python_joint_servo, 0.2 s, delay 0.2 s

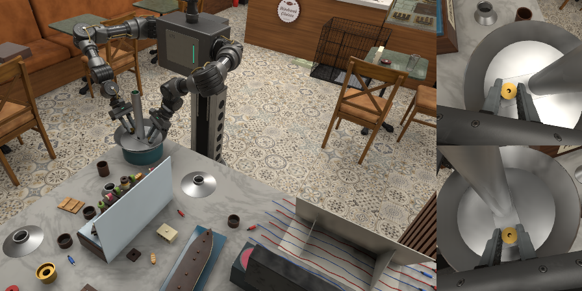R joints 96 20 -119 100 -25 6 -97, 523 2 126, 3 61 -79, 100 -4 1, 24. L joints 99 23 -122 125 -50 -46 -18, 518 122 125, 57 -21 -79, -35 -94 0, 24. Torso joints 754. Base. Camera 1285 993 1036, -65 -41 -64, -57 82 5
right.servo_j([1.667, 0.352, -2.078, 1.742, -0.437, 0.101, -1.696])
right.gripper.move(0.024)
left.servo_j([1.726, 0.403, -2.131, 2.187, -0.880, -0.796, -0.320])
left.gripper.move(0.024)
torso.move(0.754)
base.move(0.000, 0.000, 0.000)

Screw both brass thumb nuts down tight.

right.servo_j([1.642, 0.310, -2.022, 1.971, -0.599, -0.520, -0.996])
right.gripper.move(0.015)
left.servo_j([1.646, 0.655, -2.071, 2.115, -0.527, -0.481, -1.213])
left.gripper.move(0.014)
torso.move(0.755)
